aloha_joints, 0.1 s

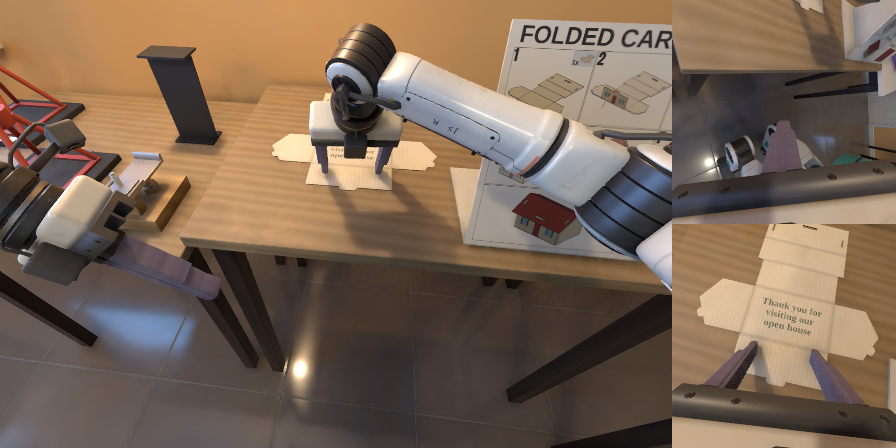R joints 79 9 -73 77 -129 89 62, 618 -9 18, 47 1 -88, 1 -100 0, 90. L joints 25 70 -16 131 -73 77 46, 334 168 48, 5 -65 -76, -7 -76 64, 0. Torso joints 216. Base. Head 2 49. Camera 148 3 383, 66 3 -75, 4 -100 0
[0.438, 1.213, -0.278, 2.295, -1.279, 1.350, 0.806, 0.00, 1.384, 0.152, -1.278, 1.337, -2.250, 1.555, 1.080, 0.70, 0.216, 0.000, 0.000, 0.000, 0.038, 0.848]

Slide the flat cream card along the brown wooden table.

[0.441, 1.211, -0.280, 2.293, -1.279, 1.353, 0.808, 0.00, 1.353, 0.190, -1.286, 1.535, -2.245, 1.647, 1.209, 0.70, 0.216, 0.000, 0.000, 0.000, 0.038, 0.848]
